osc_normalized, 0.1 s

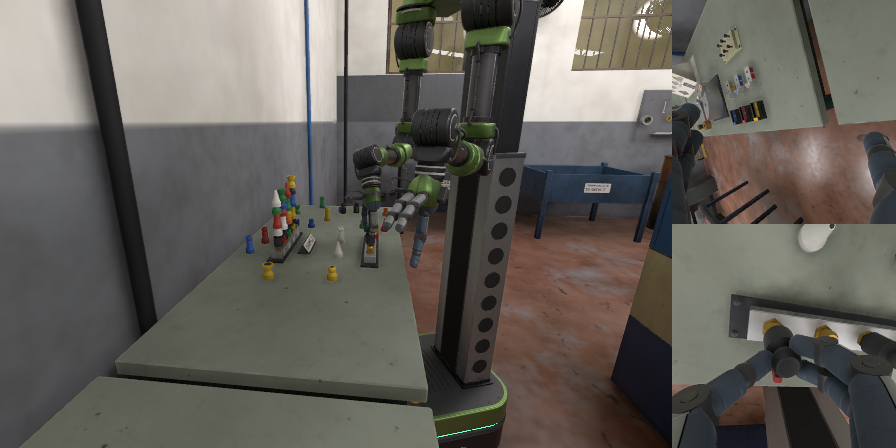R 321 55 115, -5 -18 -98, -5 -98 19, 13, tips 0 -16 144, 12 13 146, -12 15 146. L 405 523 242, 52 49 -70, -51 -47 -72, 126, tips 0 75 145, 12 -74 147, -12 -74 147. Base. Camera 658 1074 462, -20 -93 -29, -98 21 0

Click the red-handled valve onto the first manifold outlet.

[0.001, -0.001, -0.011, 0.008, -0.004, 0.007, 1.00, 0.000, 0.000, 0.000, 0.000, 0.000, 0.000, 0.000, 0.000, 0.000, 0.000, 0.000, 0.000, 0.000, 0.000, 0.000, -1.00, 0.000, 0.000, 0.000, 0.000, 0.000, 0.000, 0.000, 0.000, 0.000, 0.000, 0.000, 0.000]
